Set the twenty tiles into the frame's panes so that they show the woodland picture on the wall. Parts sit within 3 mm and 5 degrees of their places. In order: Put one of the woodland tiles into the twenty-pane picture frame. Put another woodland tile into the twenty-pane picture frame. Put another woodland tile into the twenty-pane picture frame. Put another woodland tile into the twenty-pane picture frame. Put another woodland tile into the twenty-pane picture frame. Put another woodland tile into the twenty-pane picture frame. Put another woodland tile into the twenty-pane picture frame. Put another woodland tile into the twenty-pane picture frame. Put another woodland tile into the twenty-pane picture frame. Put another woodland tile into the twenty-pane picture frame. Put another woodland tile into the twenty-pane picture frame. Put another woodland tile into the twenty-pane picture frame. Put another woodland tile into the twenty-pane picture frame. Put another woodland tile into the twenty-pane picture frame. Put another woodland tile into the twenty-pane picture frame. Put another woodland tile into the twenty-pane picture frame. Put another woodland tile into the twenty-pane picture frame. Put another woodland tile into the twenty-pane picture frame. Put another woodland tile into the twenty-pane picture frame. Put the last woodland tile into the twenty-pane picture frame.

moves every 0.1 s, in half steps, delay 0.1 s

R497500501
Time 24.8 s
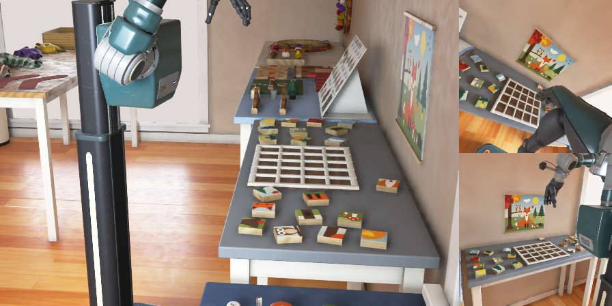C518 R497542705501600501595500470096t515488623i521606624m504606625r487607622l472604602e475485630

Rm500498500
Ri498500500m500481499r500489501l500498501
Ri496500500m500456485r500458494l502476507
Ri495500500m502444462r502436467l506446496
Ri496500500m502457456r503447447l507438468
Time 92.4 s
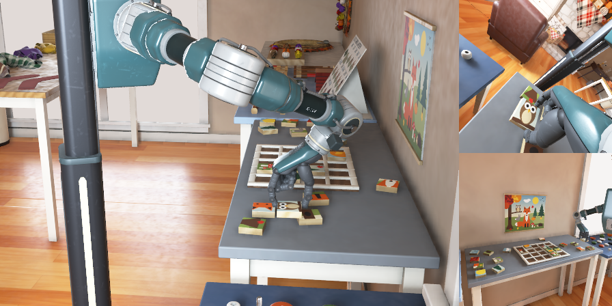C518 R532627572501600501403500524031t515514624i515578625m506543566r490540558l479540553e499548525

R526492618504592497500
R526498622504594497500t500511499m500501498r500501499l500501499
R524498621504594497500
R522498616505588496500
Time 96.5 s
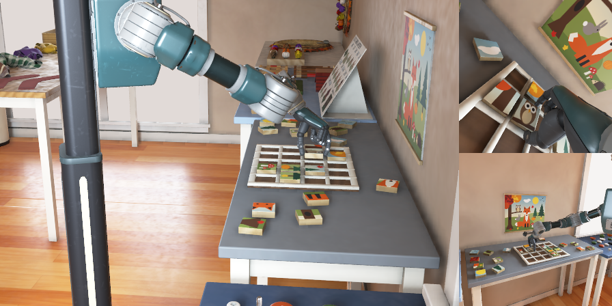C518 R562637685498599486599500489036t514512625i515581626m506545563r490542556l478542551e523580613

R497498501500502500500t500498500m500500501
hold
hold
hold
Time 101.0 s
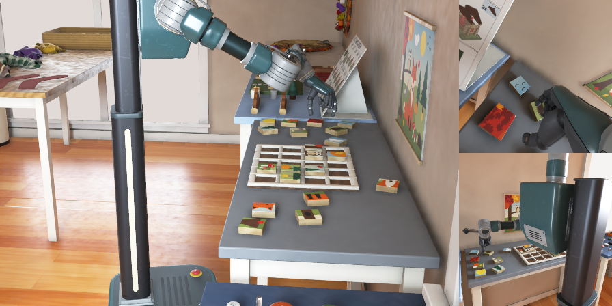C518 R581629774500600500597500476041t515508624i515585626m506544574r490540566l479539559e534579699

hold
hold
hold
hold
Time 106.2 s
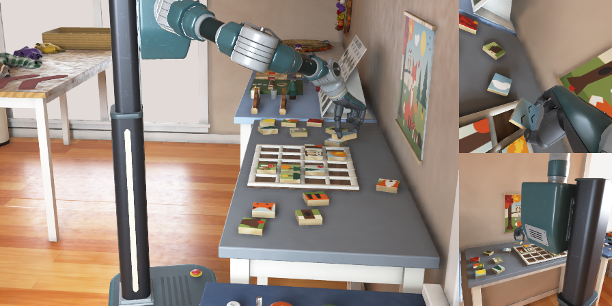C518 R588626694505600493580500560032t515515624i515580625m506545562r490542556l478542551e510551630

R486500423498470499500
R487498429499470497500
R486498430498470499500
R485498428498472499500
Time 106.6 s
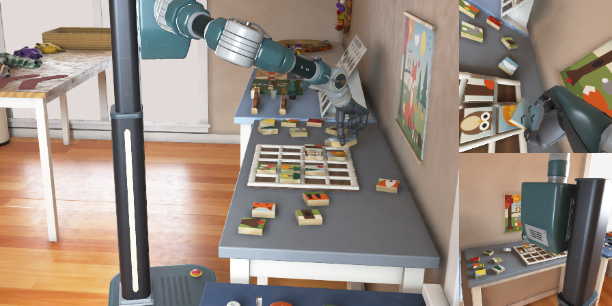C518 R585626678508600494565500576032t515515624i515580625m506545562r490542556l478542551e502548624

R485500425498470499500
R484500418498466499500
R483500408499462497500
R480502400499458497500e485498494
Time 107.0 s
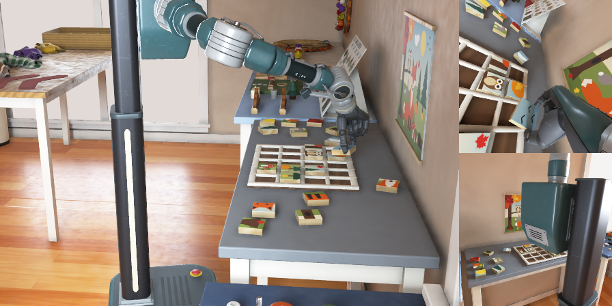C518 R582626660510599495545500589032t515515624i515580625m506545562r490542556l478542551e496548621

R479508394497456496500e500502500
R481514398497458496500
R484516418499466497500
R488514443501476498500
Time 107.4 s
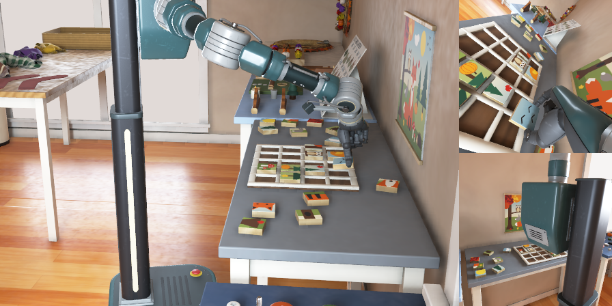C518 R578629639513599498518500598032t515515624i515580625m506545562r490542556l478542551e496550621

R493508471498486499500
R494502490
R497498501
hold
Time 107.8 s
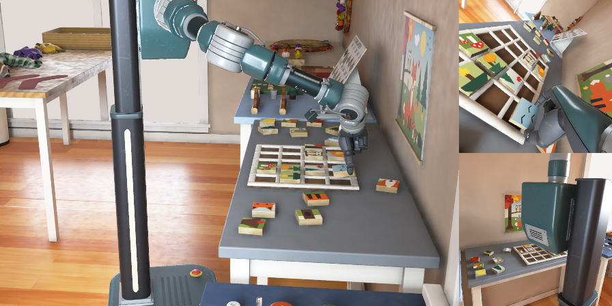C518 R577630635514599498512500599032t515515624i515580625m506545562r490542556l478542551e497551622

Rt502511499i500490499
hold
R497498501
hold
hold
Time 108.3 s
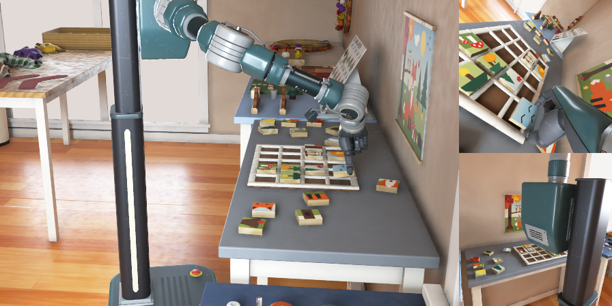C518 R577630635514599498512500599032t516515624i514580625m506545562r490542556l478542551e497551622

hold
R498498503
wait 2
Rt499510499
hold
R496498503
R495504504502498501500
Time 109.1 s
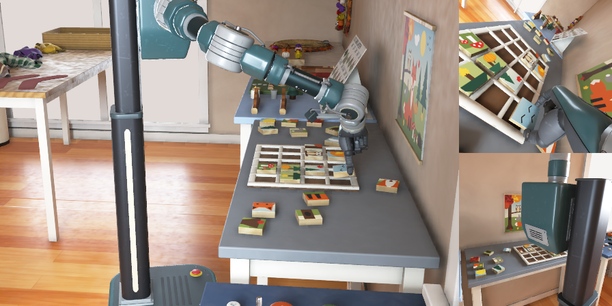C518 R577630635514599498512500599032t515515624i514580625m506545562r490542556l478542551e497551622

R493516505502496505500
R494524506500496504500
R495524504
R495516502500498500500
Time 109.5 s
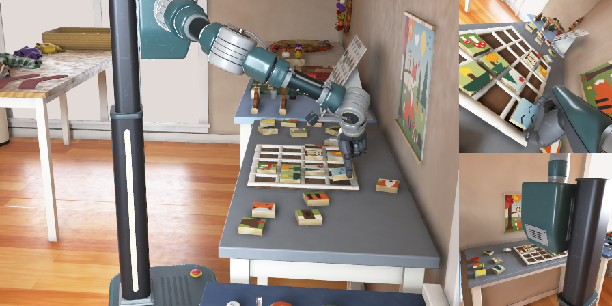C518 R577635636512599499509500600032t515515624i514580625m506545562r490542556l478542551e500553624

R493508501
R492502502t500505500i501495500
R492500502t500499500i500499500
Ri500501500
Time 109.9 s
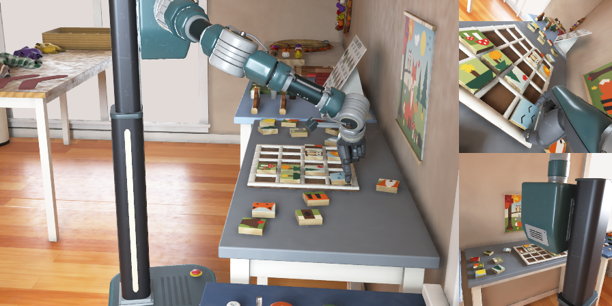C518 R576636636512599499509500600032t515515625i514580626m506545562r490542556l478542551e499554624

R495498502t500498500i500502500
Rt500498500i500502500
Rt500498500i500503500
Rt500497500i500501500m500499502r500499502l500499501
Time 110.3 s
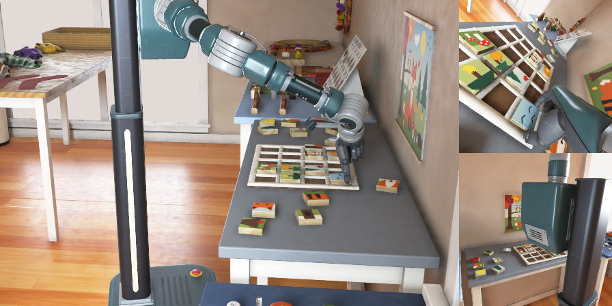C518 R575636636511599499509500600036t515513625i514582626m506545562r490542556l478542551e499554624

Rt500498500m500499506r500499504l500498503
Rm500500507l501498506
Rm500500506r500499506l501499503
Rm500500506l500500502
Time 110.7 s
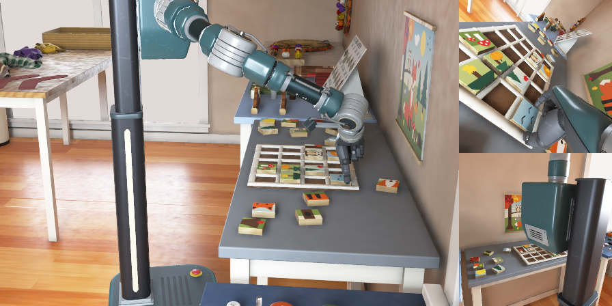C518 R575636636511599499509500600038t515510625i514583625m506544568r490541560l478540555e499554624

R498490503i501500500r500499505l500500502
R498478503r500500502
R494466494500506500500m500500502r500500502
R487462482499514502500l500500502
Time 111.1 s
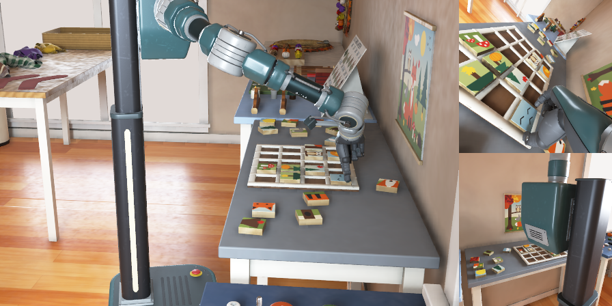C518 R575633636511599499509500600038t515510625i515583626m506544573r490540565l478540557e497552623

R477468455499530502500t500498500i500503500r500500501
R464478429501548503500
R453486407503562504500i500502500l501499501
R447492397502568505500
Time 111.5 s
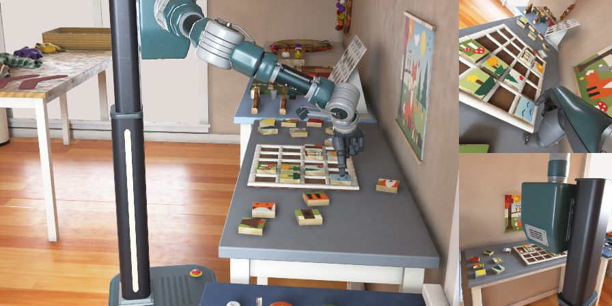C518 R568627621508600496541500591041t515509625i515586626m506544574r490540566l478540559e486545617

R454496410502562505500
R468498439503542504500
R482498467502524501500
R491498483500512500500
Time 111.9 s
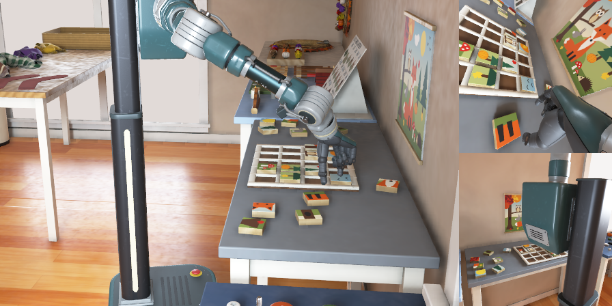C518 R561627607504600496568500573041t515509625i515585626m506544574r490540566l479539560e478540614

R489498482500512500500
R482498471500520500500
R472500448502536501500
R459500422503552504500
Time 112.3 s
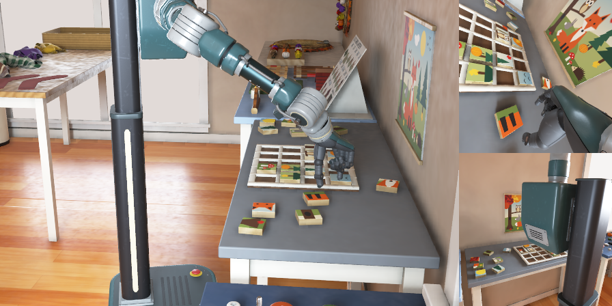C518 R557627600503600496580500560041t515509625i515585626m506544574r490540566l479539560e474538614

R454504410503560504500
R457510417503556502500
R463514427503550499500
R470514440502542501500
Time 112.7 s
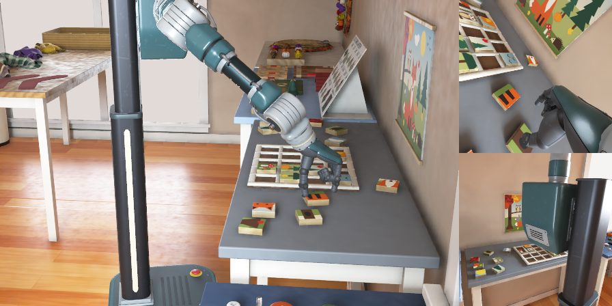C518 R548630582500600499597500523041t515509625i515585626m506544574r490540566l479539560e470535613

R478510453500532500500
R487506474500518500500
R495500493
hold
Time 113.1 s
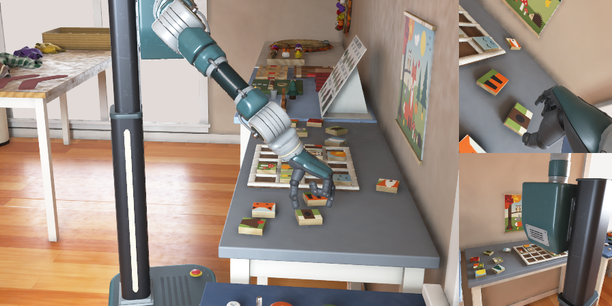C518 R545632575501600500600499507041t515509625i515585626m506544574r490540566l479539560e468537613

hold
hold
hold
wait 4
R495508504500502500500
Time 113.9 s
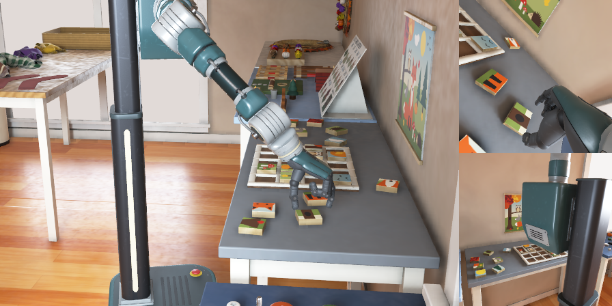C518 R544632575500600500600500508041t515509625i515585626m506544574r490540566l479539560e468537613

R493522505
R495526504t500502500i500498500
R498520503497502501500t500504500i500495500
R497514505
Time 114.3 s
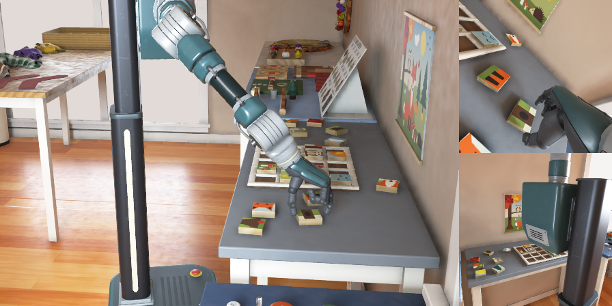C518 R544638576500600500600500506039t515510625i515584626m506544574r490540566l479539560e468541613

Rt500504500i500495500
R497498505t500503500i500495500
Rt500503500i500495500
Rt500499500i500499500
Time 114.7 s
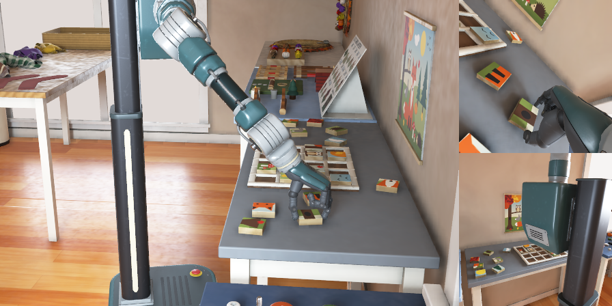C518 R544639576500600500600500506033t515513625i515579626m506544574r490540566l479539560e469542613

Rt500504499i500495499m500500499r500500499l500500499
Rt501509499i501491499m500500497r500500497l500500497
Rt501510499i501490499l501500497
Rt501511499i501489499m500500497r500500497
R496494507m500500497r500500497l501501497
Rm500500497
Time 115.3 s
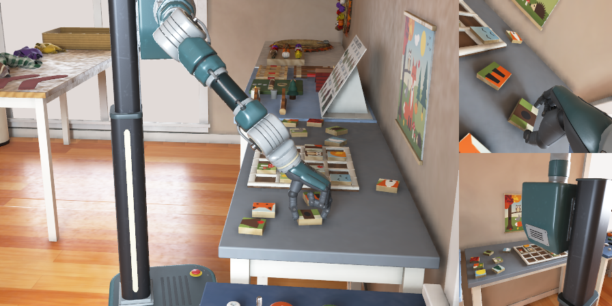C518 R544639576500600500600500506032t515514624i515577625m506544571r490540563l479539557e469542613

Rm500500497r500500497
R495494504m500500497r500500497l500500498
hold
Rm500500497r500501497l500500498
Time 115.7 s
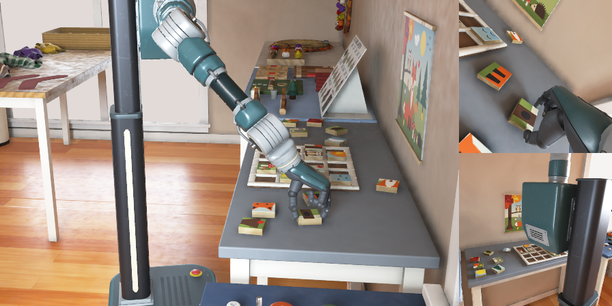C518 R543639576500600500600500506031t515514624i515577625m506544567r491540559l479540554e468542613

Rt500505500i500495500m500500499r500500499l500500499
R498498503t500499500i500501500m500500501r500500501l500500501
Rm500500502
R497498505t500498500i500501500
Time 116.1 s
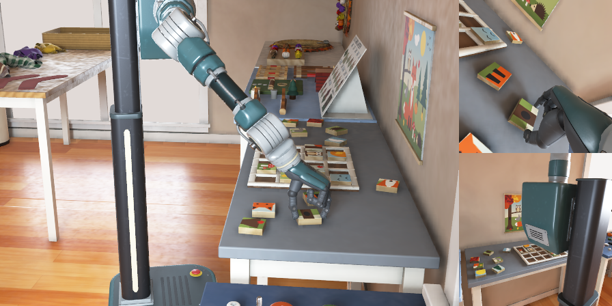C518 R543639576500600500600500506033t515513624i515579626m506544566r491540558l479540553e469542613

R496498507t500498500i500502500
Rt500497500i500503500
Rt500496500i500505500m500500503r500500502l500500502
Rt500498500m500500505l500499504
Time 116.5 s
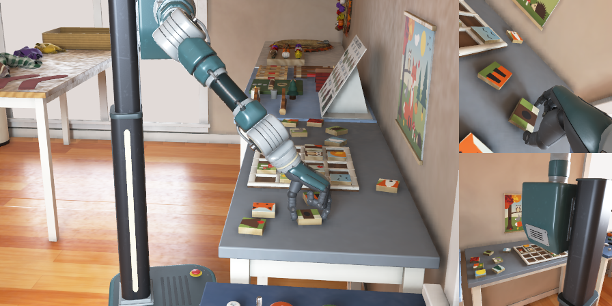C518 R543640576500600500600500506038t515510624i515582626m506544568r491540560l479540554e468542613

Rt500506500i500495500m500500506r499500506l500499506
Rt500506500i500496500
Rt500506500i500496500
Rt501500500
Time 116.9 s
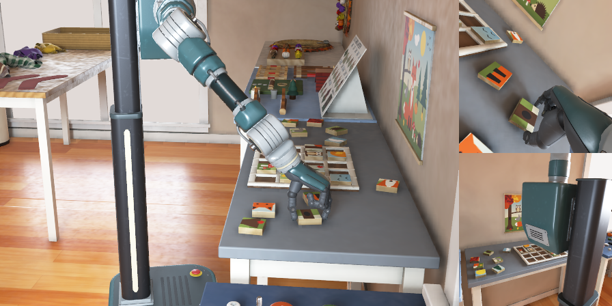C518 R543640576500600500600500506034t515513624i515580626m506544574r490540565l478539560e468542613

Rt501504500i501494499l500500499
Rt501508500i501489499m500500497r500500497l501500497
Rt500510499i501489499
Rt500511499i501490499m500500497l501501497
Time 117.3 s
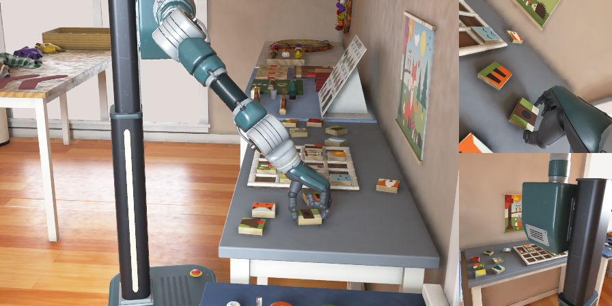C518 R543640576500600500600500506032t515513625i515578625m506544572r490540563l479539558e468542613

Rt500512499i501490499m500500497r500500497l501501497
Rt500511499m500500497
Rm500500497r500500497l500500498
Rm500500497r500501497l500500498
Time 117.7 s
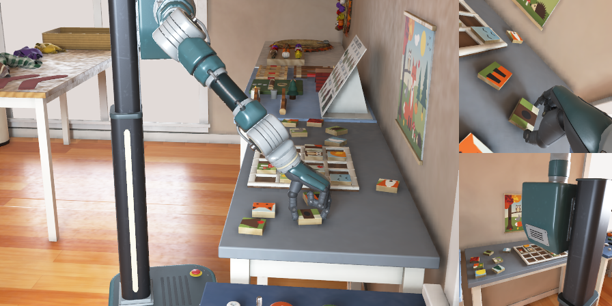C518 R543640576500600500600500506032t515514625i515578625m506544568r490540560l479540555e468542613

hold
Rm500500497r500501497l500501498
hold
R498480503m500500497r500501498l500501498
R498462508500498500500
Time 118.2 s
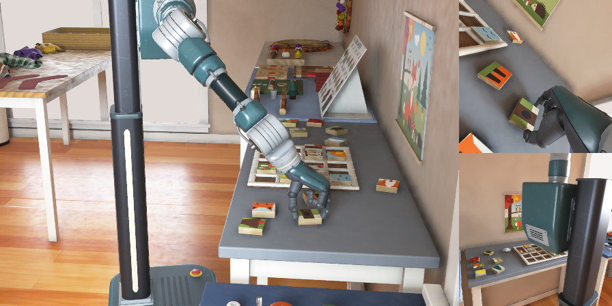C518 R543640576500600500600500506032t515514625i515578625m506544565r490541557l478541552e468542613

R496446523500494500500
R497440542500488500500m500501499r500502499l500501499
R497450574498480499500
R499468605498470499500
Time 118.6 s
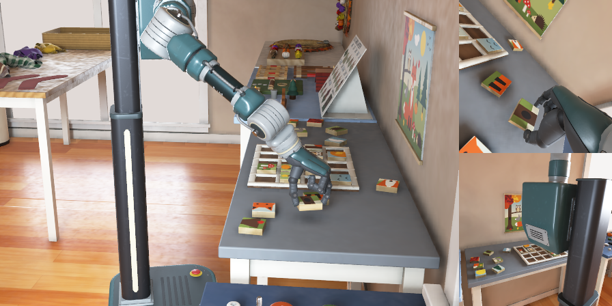C518 R544629582500600499599500512032t515514625i515578625m506545563r490543556l478542551e457540613

R501484625498462499500
R504492633498460499500
R504498637497460498500
R501498638497458498500
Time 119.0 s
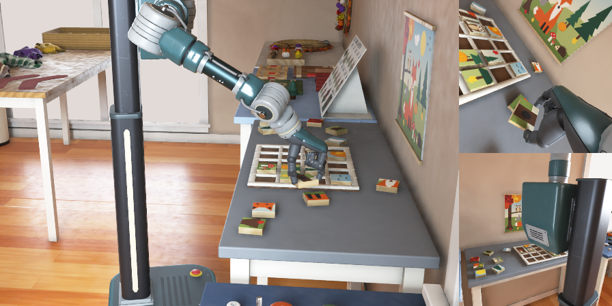C518 R545626608502600496592500538032t515514625i515578625m506545562r490543555l478542550e454537613

R501498638498458499500
R502500636498458499500
R501500638498458499500
R501498638499460497500
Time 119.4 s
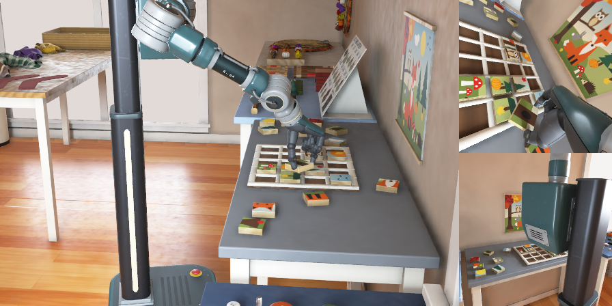C518 R546626636504600494576501565032t515514625i515578625m506545562r490543555l478542550e460536612

R501498638499460497500
R501498633497460496500
R500500624499462497500
R500500615499466497500
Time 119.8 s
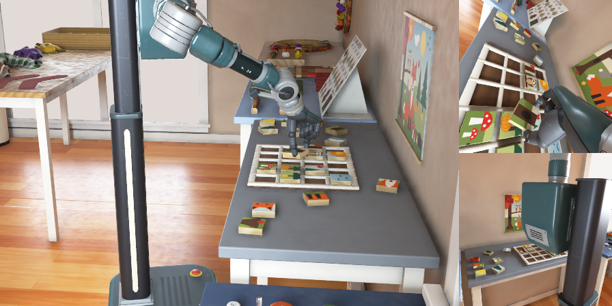C518 R548626664508600494554501584032t515514625i515578625m506545562r490543555l478542550e472539613

R500500615499464497500
R499500621500462496500
R499508621500464496500e593514531
R497516615499466497500
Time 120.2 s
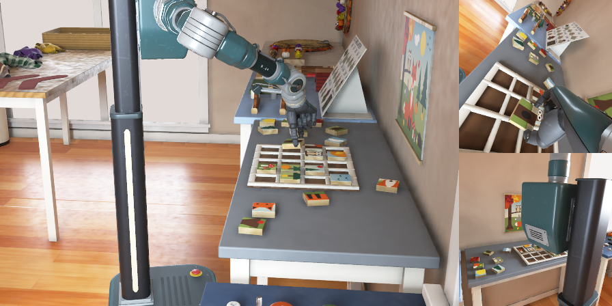C518 R549626689512599496529500596032t515514625i515578625m506545562r490543555l478542550e490542618

R499516591499472497500
R496514564501482498500
R498506533501490498500
R498502512
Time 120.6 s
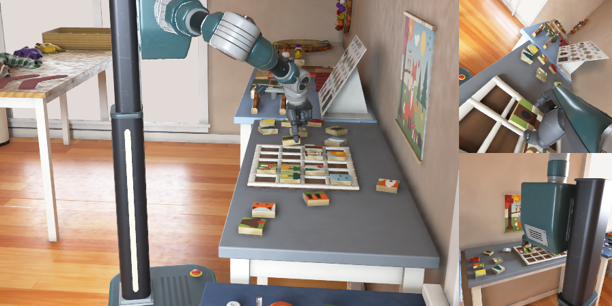C518 R550630706513599498512501599032t515514625i515578625m506545562r490543555l478542550e502545624

R498500503
hold
hold
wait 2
R498500499
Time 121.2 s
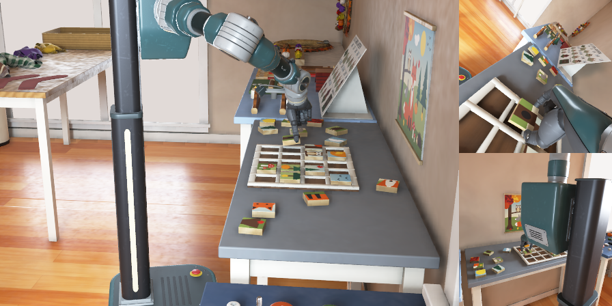C518 R550630707514599498511500599032t515514625i515578625m506545562r490543555l478542550e503545624

R498502499t502511499
hold
hold
R502512501499500497500
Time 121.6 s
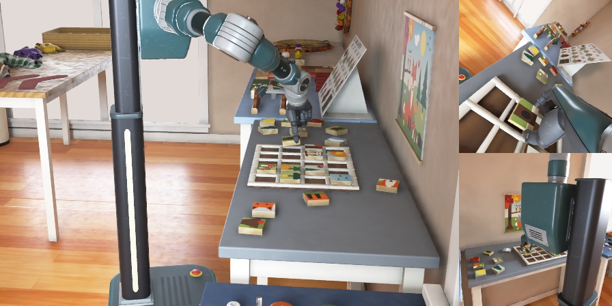C518 R550630706514599498511500599032t516514625i515578625m506545562r490543555l478542550e503545624

R504524500500502496500
R502528501
R497522501
R495514502
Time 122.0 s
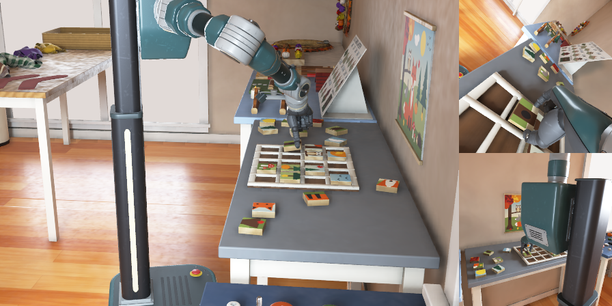C518 R551636706515599498512500599032t516514625i515578625m506545562r490543555l478542550e504547625

R492504502t500508499i500492499
R491500504t500503500i500497500
R492500502t500499500i500501500
Rt500499500
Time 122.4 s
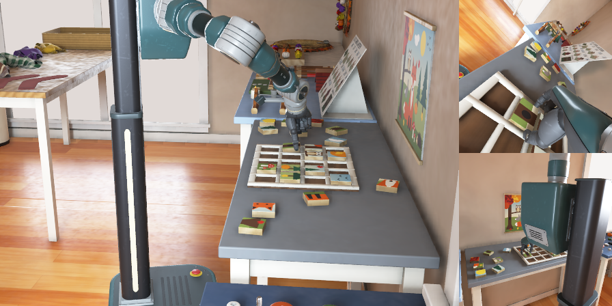C518 R550636706515599498512500599034t515513625i515579626m506545562r490543555l478542550e504547625

Rt500498500i500502500
R496500503t500497500i500502500
hold
Rt500499500i500502500m500499502r500499502l500499501
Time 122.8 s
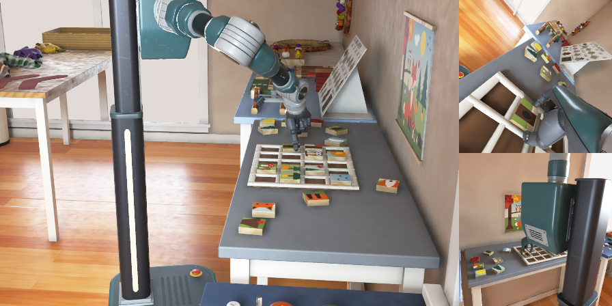C518 R550637706515599498512500599037t515511625i515582626m506545562r490543555l478542550e504547625

Rm500499507r500498504l500499503
Rm500499508r500496505l501498506
Rm500499507r500498506l501499504
R496496503m500500505
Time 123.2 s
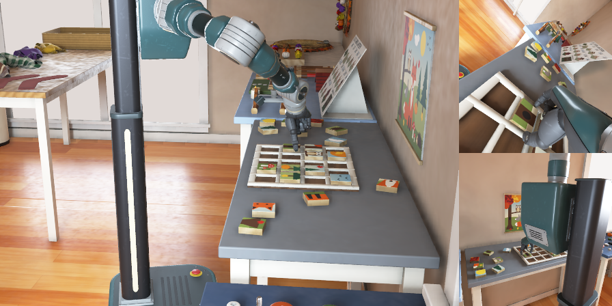C518 R550637706515599498512500599037t515510625i515583626m506544570r490540561l478540555e504547625

R496484503m500500504l501499503
R497474501r500500502
R499480502r500500502
Rr500500502l500500502
